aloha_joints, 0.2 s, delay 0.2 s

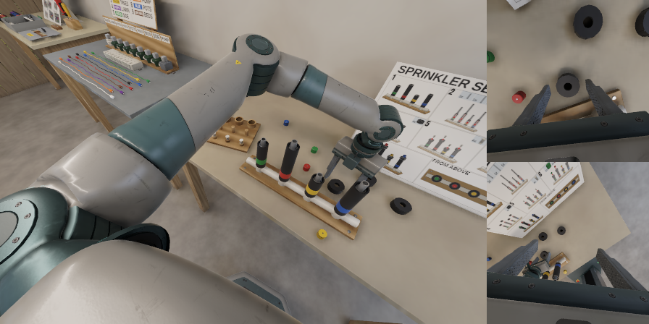R joints 142 40 -128 82 -53 96 -93, 603 -349 418, 0 0 -100, -83 -55 0, 128. L joints 96 1 -110 84 99 -71 56, 589 -92 35, 0 0 -100, -41 -91 0, 78. Torso joints 649. Base. Camera 123 34 570, 56 31 -77, 48 -88 0
[1.681, 0.023, -1.918, 1.465, 1.721, -1.243, 0.979, 0.61, 2.484, 0.696, -2.235, 1.433, -0.930, 1.671, -1.620, 1.00, 0.649, 0.000, 0.000, 0.000]

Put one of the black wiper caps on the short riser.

[1.652, 0.018, -1.931, 1.454, 1.694, -1.226, 0.982, 0.61, 2.484, 0.697, -2.235, 1.434, -0.930, 1.671, -1.619, 1.00, 0.649, 0.000, 0.000, 0.000]
